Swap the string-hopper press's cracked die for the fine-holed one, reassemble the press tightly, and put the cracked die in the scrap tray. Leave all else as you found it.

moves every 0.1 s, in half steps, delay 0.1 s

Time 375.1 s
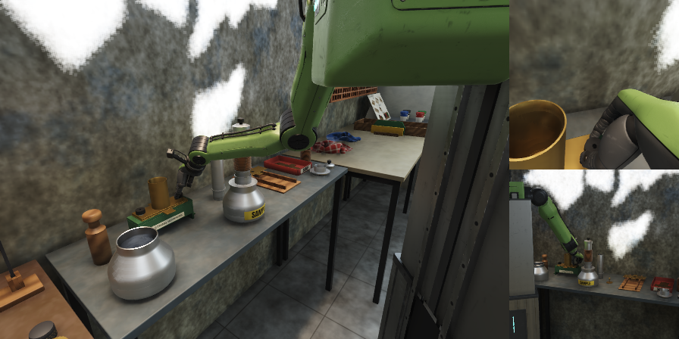C520 R436593459462592491475500597009t518530624i515563625m507545562r490543556e532532421

Rt502507498i501492498
Rt500499500i499501500
Rt500498500i499502500
Rt500497500i499503500
Rt500497500i500503500
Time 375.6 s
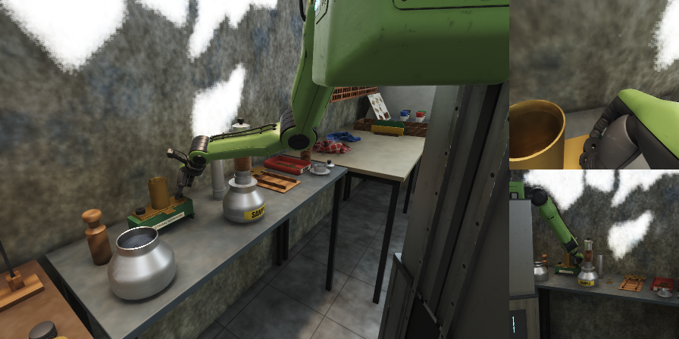C520 R437593459462592491476500597013t518527624i516566626m507545562r490543556e532532421

Rt498492500i499508499m500499505r500498504
Rt498494500i500506499m500498507r500499505
Rt498496500m500499508r500499505
Ri500501500m500500506r500499506
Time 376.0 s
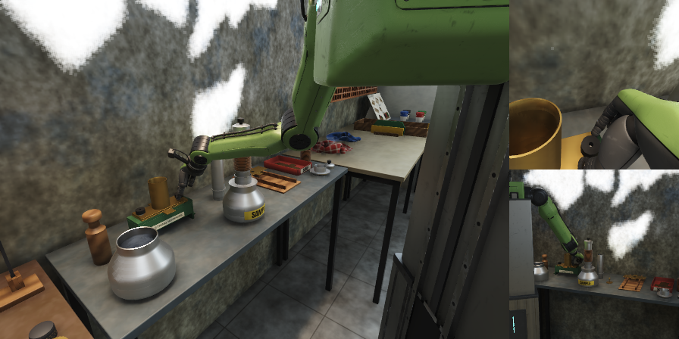C520 R438593459463592491476500597023t516520624i515573625m507543568r490541560e532532421

R499500498501498497500m500500505
R496498498505494485500r500499504
R494498499509490473500
R492498498511480466500r500500501
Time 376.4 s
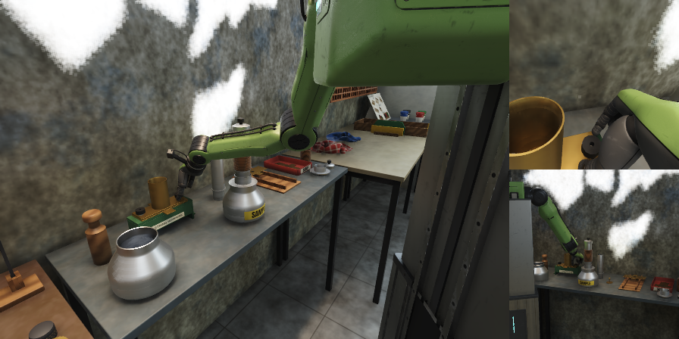C520 R437593459469595492473500596024t516520624i515574625m507543574r490540566e528532420

R492498498512472463500
R494498499514466467500
R494498499515462471500
R496500498514460474500
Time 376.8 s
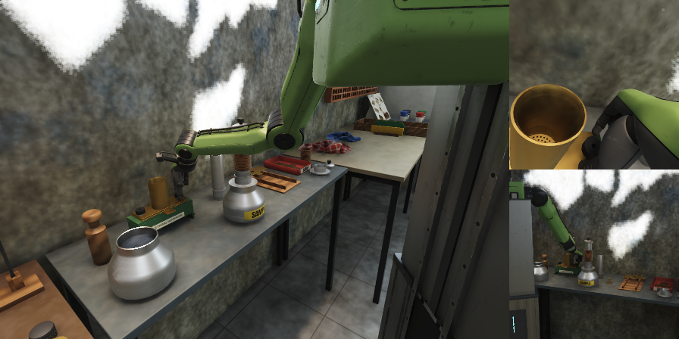C520 R437593459492600497457500590024t516520624i515574625m507543574r490540566e523531419

R495498496516458477500
R497500495516456480500
R497500495517458482500
R499500496516462485500
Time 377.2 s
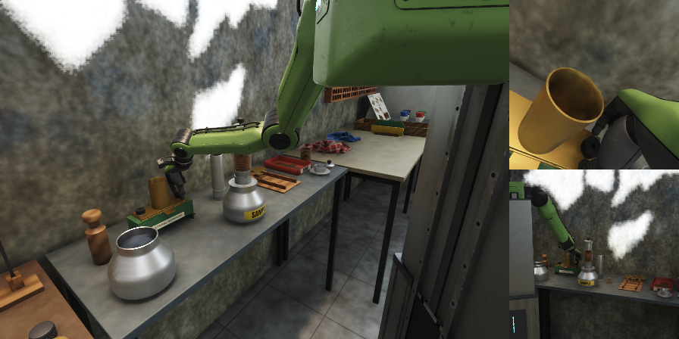C520 R437593458510599510429500570024t516520624i515574625m507543574r490540566e520531418

R499500496514468488500t499504500i500496500
R499500496508480495500t499511500i500489500
R499500498i500489500
Rt500501500i500497500
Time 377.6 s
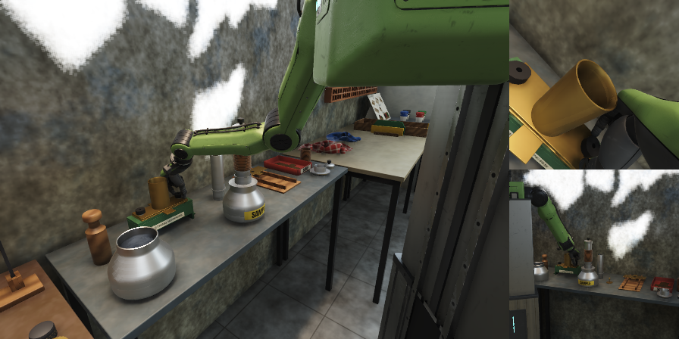C520 R437593458513597520417500555014t515526624i515567625m507543574r490540566e521532418

Rt501512497i502488496m500500499r500500499
Rt503530488i505471487m500500497r500500497
R500500500t506544476i509458475
Rt506544476m500500497r500500497
R499500498498502501500i507458475m500500497r500500497
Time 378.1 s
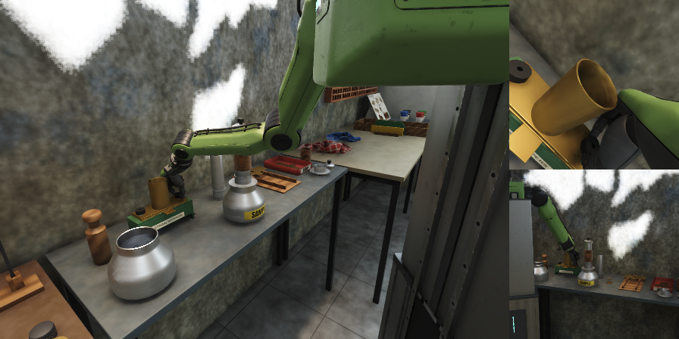C520 R437593458513597520417500556009t516530623i517564625m507543572r490540564e521532418

R498498501493514504500m500500497
R499498503489526509500t505542477m500500497r500500497
R501498504485536514500
R501498504484542515500t506541478i508458476m500500497r500501497
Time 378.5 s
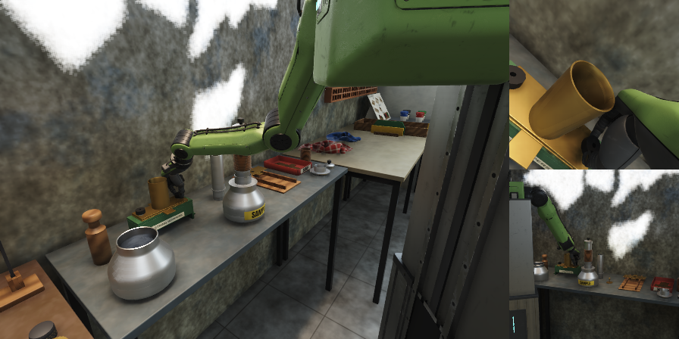C520 R437593458512598515423500563008t514531623i516564625m507543568r490540561e521531418

R502498506483544518500t508540479i508459477m500500497
R504498507483544521500t510539480i507460478m500500497r500501498
R506498506485542524500i507462479m500501498r500501498
R509498506486540526500t514537481i506463480
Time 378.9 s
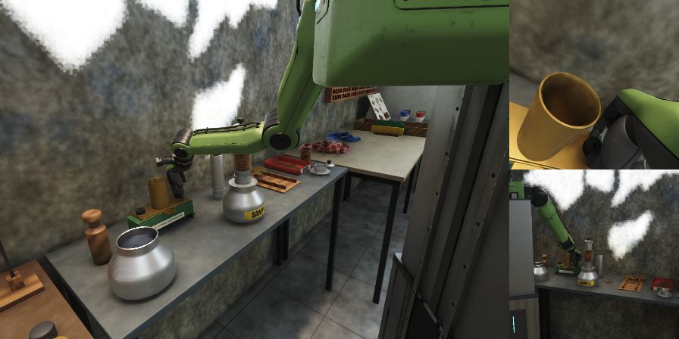C520 R436593458501600501445500584008t508531623i517564624m507543564r490541558e521531418

R510500505486536530500t516537482i506464481m500501499r500501499
R510500505487532535500t518536483r500502499
R512502504487526535500i505466482
R512502504489518531500t521535484i505467483
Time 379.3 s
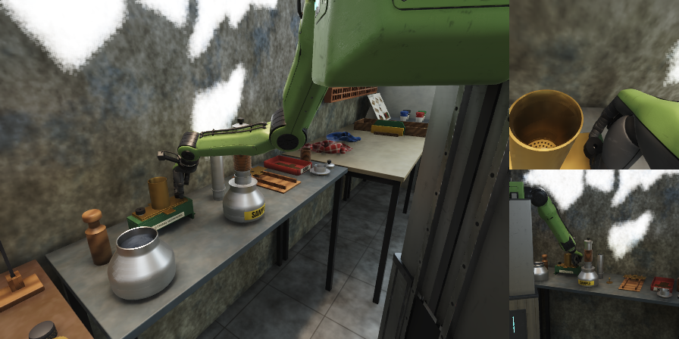C520 R436593458478597493468499595007t504532622i517563624m507545563r490543556e526532419

R512502504493510519500i505468484
Rt523533485
Rt524532485
R508502505500502500500i505468484
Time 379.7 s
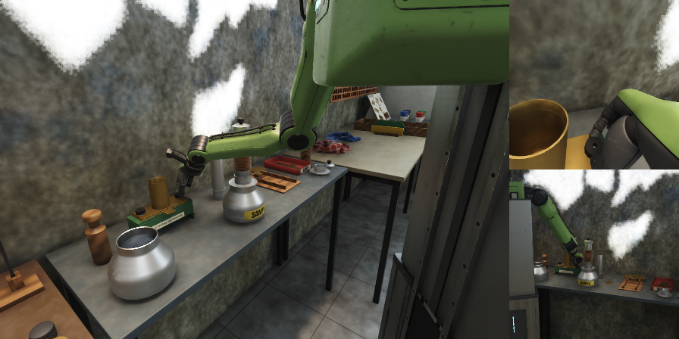C520 R436593458463593491475500597007t504532622i517564625m507545563r490544555e531532420

hold
Rt525532485i505469485
Rt517525491i503475490
Rt506509498i500491497
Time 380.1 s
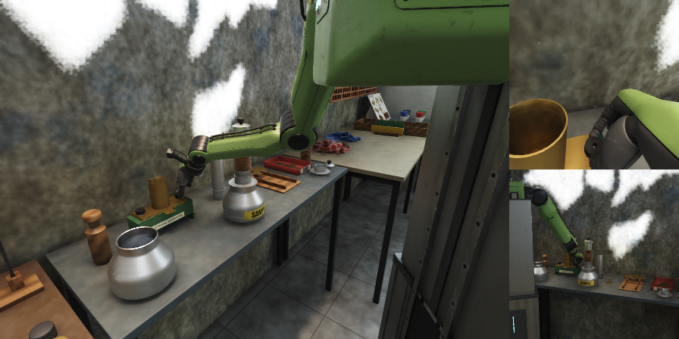C520 R437593458463592491475500597007t506532622i517564625m507545563r490544555e531532420

Rt498500500i499501500
Rt498498500i499502500
Rt500497500i500503500
Rt500496500i500503500
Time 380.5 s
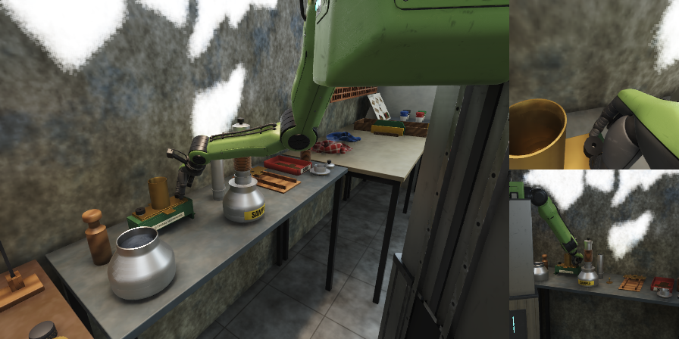C520 R437593458463592491475500597010t504530622i517566625m507545563r490544555e532532421

Rt505490501i498508500m500499505r500498504
Rt508491502i498506500m500498507r500499505
R499498498t508494502i498503500m500499508r500499505
Rm499500506r500499506
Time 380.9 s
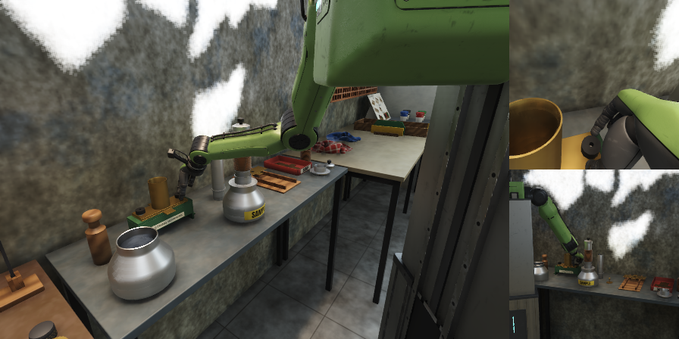C520 R438593459463593491476500597023t511521624i516574626m507543568r490542559e532532421

Rt503500500
Rm500501502r500499504
Rm500500502r500499502
hold
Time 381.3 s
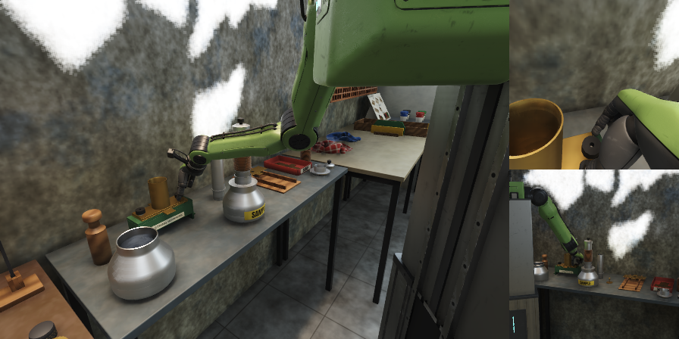C520 R438593459463593491476500597023t515520624i515574626m506543573r490541565e532532421

Rm500500501
R500498500
R502492499
R503482498
R503472498503502501500
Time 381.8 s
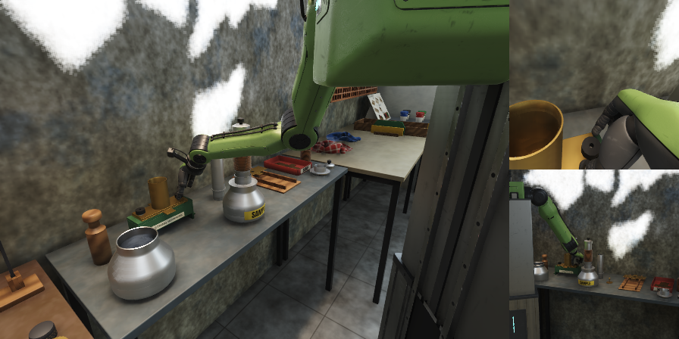C520 R438592459463593491476500597023t515520624i515574626m506543574r490540566e532532421

R502468499
R500478500
hold
R499498498500500500500
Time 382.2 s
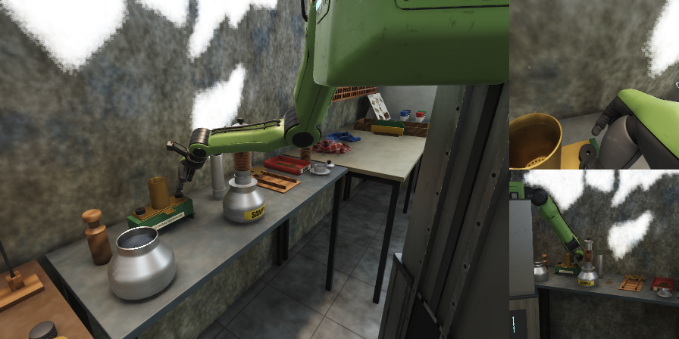C520 R438587459463593493477498597023t515520624i515574626m506543574r490540566e534531423

hold
R500500500
Rt500497501i500505501m500500504
Rt500487502i502515502m499503520
Rt500476501i505524500m498524542
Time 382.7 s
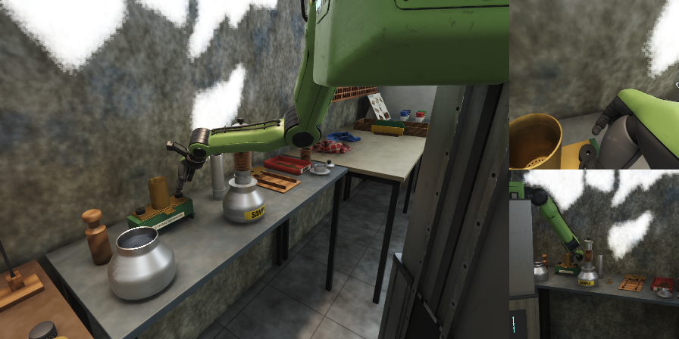C520 R438587459463593493477498597031t514516625i515580627m506543581r490540566e534531423

Rt501473498i506525497m500555544
Rt501481497i507517497m501553528
Rm502539507
Rt500496499m501517500
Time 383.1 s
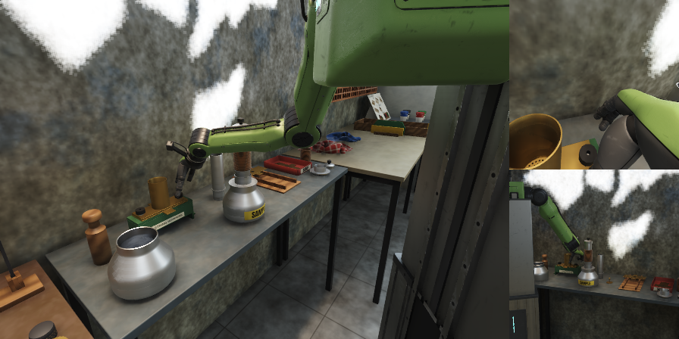C520 R438587459463593493477498597096t515489623i523606624m506599626r490540566e534531423

hold
hold
R497484499t500504501i500496501m500495500
R494466499504502499500t500512501i500488501m500488500
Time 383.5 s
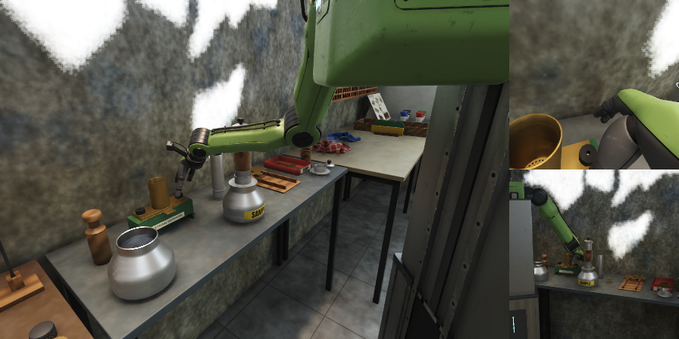C520 R438587459463593493477498597096t515488623i524606624m506606625r490540566e534531423

R491436497506502498500t500512501i500487501m500488500
R483414489508500495500t500513500i500489500m500488500
R474408471513488487500t500505500i500499500m500498500
R465420454515476478500t500514500i499494500m500493499r500500499
